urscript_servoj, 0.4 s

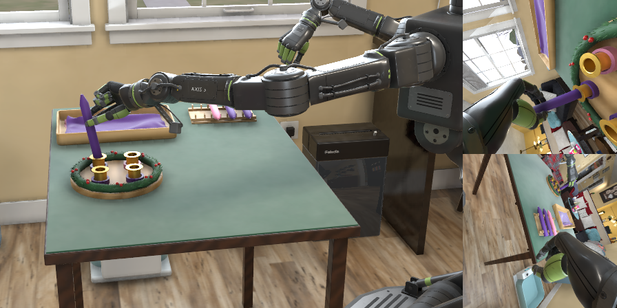R joints 70 29 -48 58 88 -82 -75, 622 -177 100, 25 1 -97, -1 100 0, 5, tips 15 32 124, 16 61 125, 6 44 74, -10 40 66, -22 39 60. L joints 78 71 -84 65 69 -15 -53, 638 624 138, 57 69 -45, -77 64 1, 15, tips 15 -32 124, 24 -62 125, 7 -63 125, -10 -43 56, -22 -41 51. Torso joints 306. Base. Camera -649 1692 720, 58 -72 -38, -78 -63 1
servoj([1.2282, 0.4979, -0.8306, 1.0201, 1.5445, -1.4343, -1.3021]) # right
rq_move(241) # right
set_thumb([0.015, 0.032, 0.124]) # right
set_index([0.016, 0.061, 0.125]) # right
set_middle([0.006, 0.044, 0.074]) # right
set_ring([-0.010, 0.040, 0.066]) # right
set_little([-0.022, 0.039, 0.060]) # right
servoj([1.3547, 1.2314, -1.4723, 1.1399, 1.2104, -0.2588, -0.9289]) # left
rq_move(214) # left
set_thumb([0.015, -0.032, 0.124]) # left
set_index([0.024, -0.062, 0.125]) # left
set_middle([0.007, -0.063, 0.125]) # left
set_ring([-0.010, -0.043, 0.056]) # left
set_little([-0.022, -0.041, 0.051]) # left
set_torso([0.306])
set_base([0.000, 0.000, 0.0000])

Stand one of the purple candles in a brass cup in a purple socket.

servoj([1.2284, 0.4976, -0.8307, 1.0189, 1.5444, -1.4344, -1.3026]) # right
set_thumb([0.015, 0.033, 0.124]) # right
set_index([0.015, 0.061, 0.125]) # right
set_little([-0.021, 0.039, 0.060]) # right
servoj([1.3549, 1.2165, -1.4787, 1.1140, 1.2452, -0.2489, -0.9639]) # left
rq_move(254) # left
set_thumb([0.018, -0.056, 0.115]) # left
set_index([0.022, -0.050, 0.121]) # left
set_middle([0.006, -0.052, 0.120]) # left
set_little([-0.021, -0.041, 0.051]) # left
set_base([0.000, 0.000, -0.0001])
